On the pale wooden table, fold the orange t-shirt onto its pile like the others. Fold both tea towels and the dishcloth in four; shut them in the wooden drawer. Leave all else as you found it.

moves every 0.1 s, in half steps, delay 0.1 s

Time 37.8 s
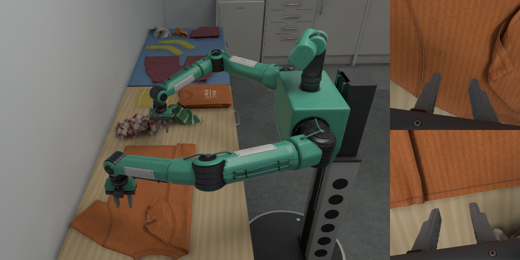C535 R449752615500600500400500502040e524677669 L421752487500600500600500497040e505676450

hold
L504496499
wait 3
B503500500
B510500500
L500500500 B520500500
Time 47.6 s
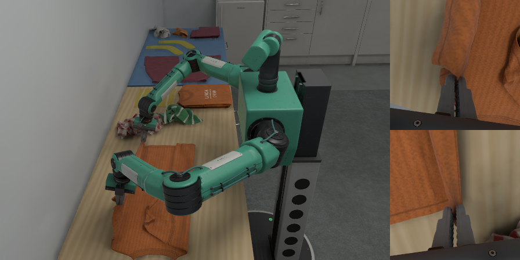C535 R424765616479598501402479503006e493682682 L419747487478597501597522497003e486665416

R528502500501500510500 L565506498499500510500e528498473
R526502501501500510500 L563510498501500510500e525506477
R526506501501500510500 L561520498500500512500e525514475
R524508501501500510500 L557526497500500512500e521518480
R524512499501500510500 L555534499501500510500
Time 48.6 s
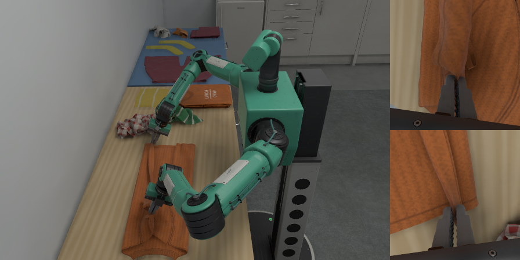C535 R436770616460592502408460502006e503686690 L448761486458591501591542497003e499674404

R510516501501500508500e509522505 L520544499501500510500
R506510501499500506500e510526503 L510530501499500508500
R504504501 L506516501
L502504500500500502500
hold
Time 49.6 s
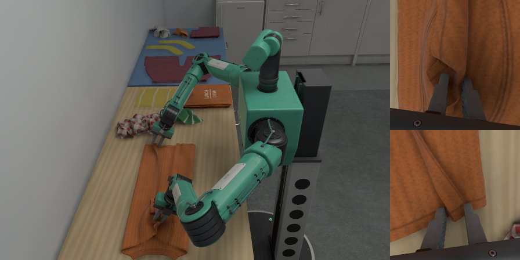C535 R438773616457590502410457502030e505690691 L453771485454589501589546498029e498680404

R504494499499500492500
hold
L502498498
hold
hold
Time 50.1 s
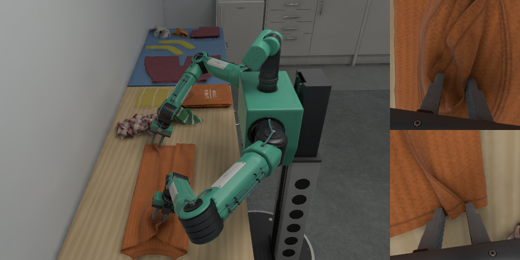C535 R439772616463593501407463503030e504689690 L453770486459591501591541497030e497679405

hold
hold
R502500500
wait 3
R508498499501500496500 L510502501501500492500
R518498498500500488500 L518504500500500484500
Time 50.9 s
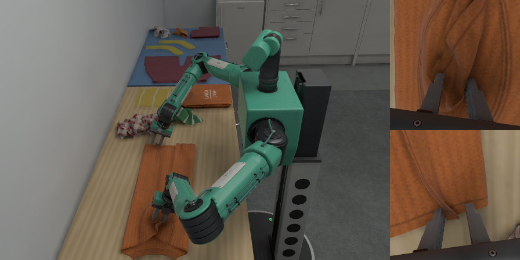C535 R439772616463593501407463503030e504689690 L453770485459591501591541497030e497679405

R526496499499500480500 L526506499499500478500
R532498500499500476500 L532508500500500472500
R538498499499500474500 L536506501500500470500
R541498497499498474500e491488495 L540504501500500470500
R549496498499500476500 L549502498499500474500
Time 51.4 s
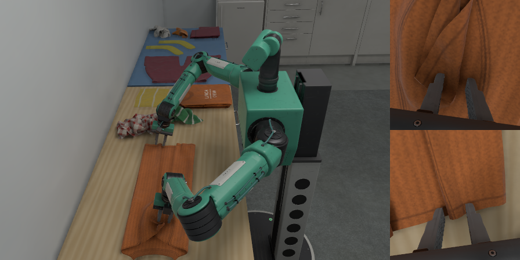C535 R446772616480598501402480503030e503688690 L460772485479598501598521498030e496677406

R557496499501500478503 L557500497499500476503e509514491
R557494499500500482500 L559494498500500482500e513510490
R553490499500500486504 L557492499500500486503e511502489
R547478498499496492500 L542480499499500492500
R537466497501494496500 L527466497
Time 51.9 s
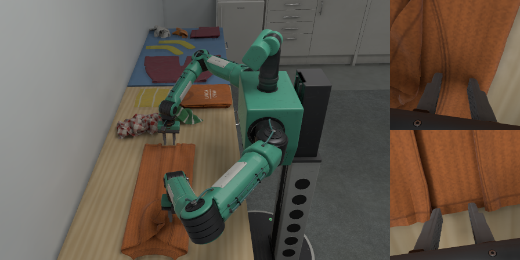C535 R459771615498600500400498503037e505685691 L474772485499600500600501498036e498678404

R525456493500490500500 L513454494
R518452488500486500500 L500450488500500500503
R512452485500486500500 L494450485
R510452485500488500503 L492450485
R508452485500490500500 L490450487
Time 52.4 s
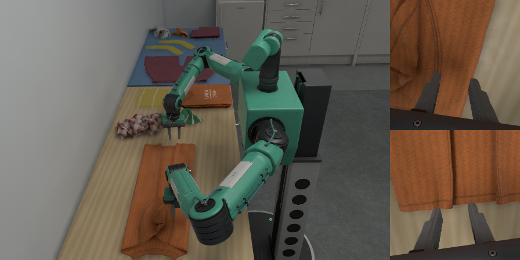C535 R465760613499600500400499493037e507682693 L476761483500600500600500498039e504674400

R508454487500490500500 L490450487
R507466491 L493460489e513484496
R505474493500496500500 L495472493e506484499
R502486496 L499486496
hold
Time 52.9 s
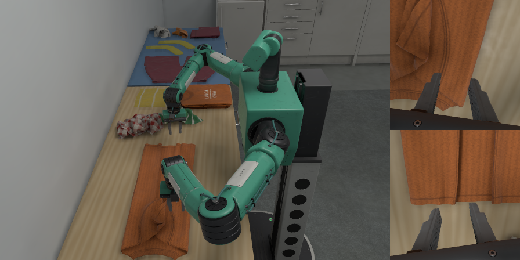C535 R467750610499600500401499486040e506678692 L473750480500600500600500497039e509669398

hold
hold
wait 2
L500500502
hold
hold
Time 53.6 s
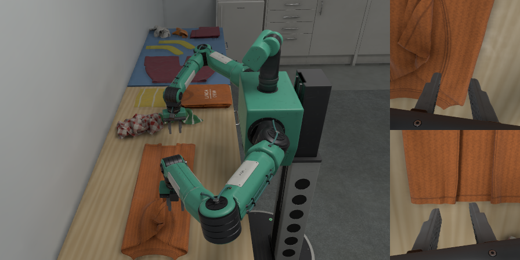C535 R467749610499600500401499485040e506678692 L473749480500600500600500498039e509669398

hold
B500499500
B499490500
B497476500
B496463501
B496460501
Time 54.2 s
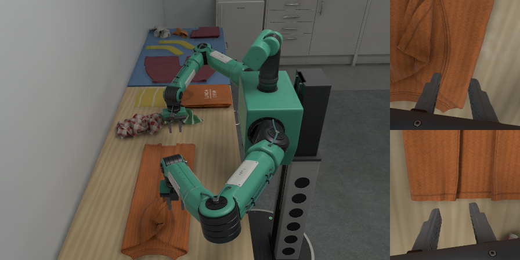C535 R467749613500600501401500485040e507678697 L473750483501600501600499498039e510669402

B497468500
B498484500
hold
hold
hold
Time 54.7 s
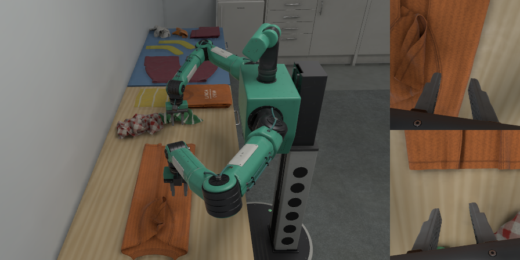C535 R469750628499600500401499485040e508678710 L476749498500600500600500498039e512669415

hold
hold
hold
hold
hold
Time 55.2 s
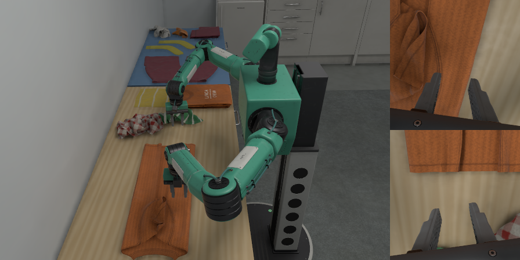C535 R469749627499600500401499485040e509678710 L476749497500600500600500498039e512669415

R504498497500494500500 L486496514500506500500
R508498497500488500500 L470494530500514500500
R513500496500482500500 L453492548500522500500
R515500492500476500500 L446492560500526500500
R517498490500474500500 L441492565500528500500
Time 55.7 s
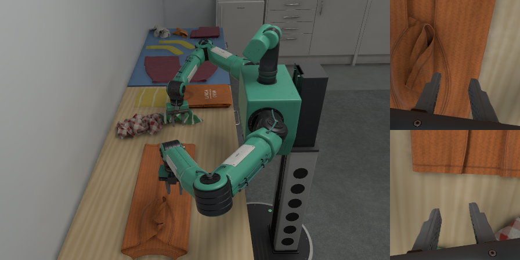C535 R470749626500600500403500477040e508678709 L469749503501600500599499488039e504668420

R517496490500474500500 L441492565500530502500e429488563
R517498490500474500500 L443492567500532502500e433488568
R516498488500472500500 L445494569500532502500e437492568
R516498488500472500500 L449496570502530500500e443498569
R518498488500472500500 L450496572502530500500
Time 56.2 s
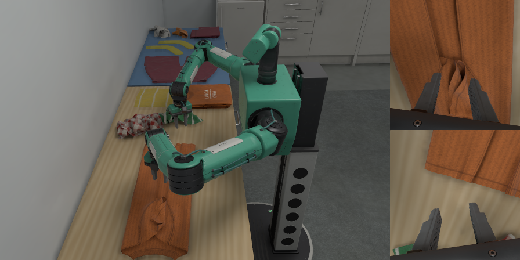C535 R474749623500600500411500454040e507678709 L453747520500600499592499461039e485665438

R517500490500472500500 L455496571500532502500
R516498488500472500500 L456496573500532502500
R516498488500472500500 L462498574500532500500
R516498488500472500500 L467498570502532500500
R516500488500472500500e491494493 L470500575502532502500
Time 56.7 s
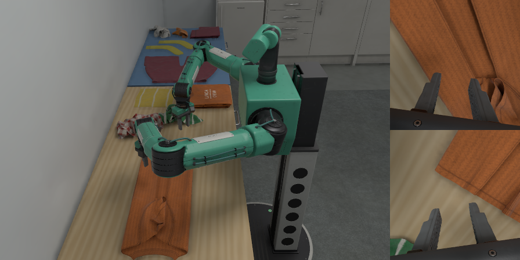C535 R478749620500600500426500432040e506678708 L441747540501600499577499436039e472666457

R516500488500474500500 L474500579500530502500e468506578
R516502488500476500500 L477504582500528502500e469510585
R516506488500476500500 L479508584502528502500e473516585
R516510486500476500500 L483512585502526500500e477520586
R514510486500478500500 L485512585500524500500
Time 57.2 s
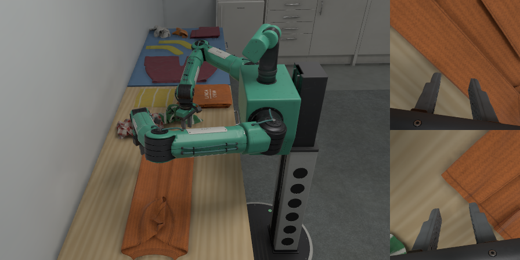C535 R482750617500600500445500416040e503677706 L433748562500600500556500417039e464668478

R514510486500478500500 L487514585500524500500
R514512488500478500500 L489516583502526502500
R514516486500478500500 L489520581502528502500
R514518486500476500500 L491520582500528502500
R512518487502474500500 L492522580500530500500
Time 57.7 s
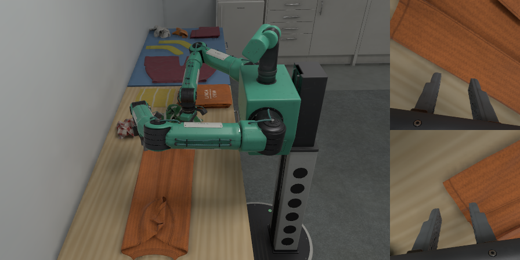C535 R485754614500600500464500407040e500680703 L429753586500600500534500406039e461674501

R509518489502472500500 L493524572502530500500
R507522489500474500500 L497526558502530502500
R507528489500476500500 L498530548502528502500
R506542489500480500500 L500546546500522502500
R504556488500486500500e486530484 L500558546500514500500
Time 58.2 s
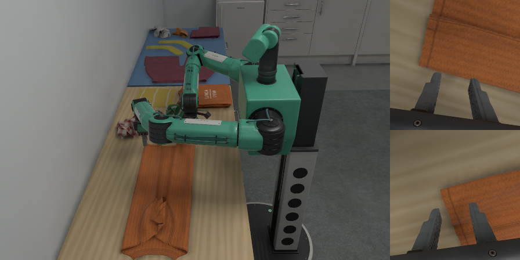C535 R487760612500600500488500401040e497683700 L428760604500600500507500400039e463682520

R503556490500490500500e488528486 L500554532500510500500
R503542494500492502500e493520491 L500540514502508502500
R502520496 L502520502502504502500
R502506496
R502500498500500500500
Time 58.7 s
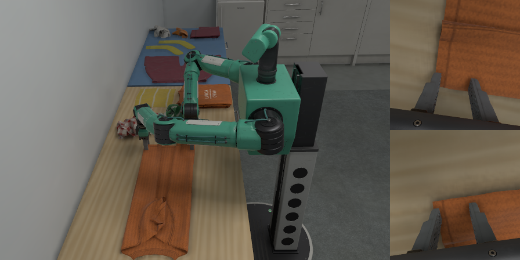C535 R488772610500600500497500400040e494689697 L427773612500600500498500400039e466691530

hold
hold
hold
R501496496 L501496496
hold
hold
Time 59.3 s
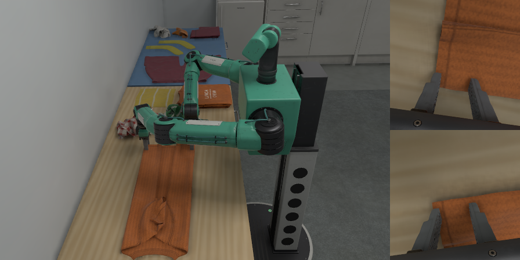C535 R488773610500600500497500400040e494689697 L427773611500600500498500400039e466691530

hold
R502504498 L502504498
R502512498 L502514498
R502518498 L502520498
R500518498 L502518498
R502516498 L502514496
